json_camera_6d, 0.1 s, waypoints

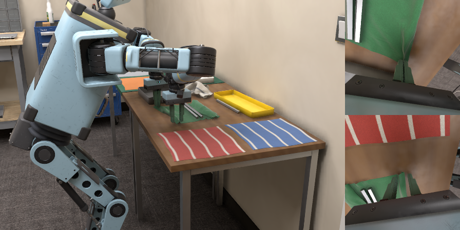R 18 16 1676, 1 94 34, -93 13 -34, 28. L -72 -56 1877, 2 94 33, -90 16 -41, 2. Base. Camera 1381, -1 -94 -34
{"right": {"position": [0.018, 0.016, 1.676], "rotation": [0.368, 0.311, -0.876, -0.930, 0.131, -0.344], "gripper": 0.028}, "left": {"position": [-0.072, -0.056, 1.877], "rotation": [0.444, 0.286, -0.849, -0.896, 0.162, -0.413], "gripper": 0.002}, "base": [0.000, 0.000, 0.000]}

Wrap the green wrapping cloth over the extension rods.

{"right": {"position": [0.023, 0.002, 1.671], "rotation": [0.365, 0.303, -0.880, -0.931, 0.134, -0.340], "gripper": 0.027}, "left": {"position": [-0.072, -0.056, 1.877], "rotation": [0.443, 0.269, -0.855, -0.896, 0.163, -0.413], "gripper": 0.001}, "base": [0.000, 0.000, 0.000]}
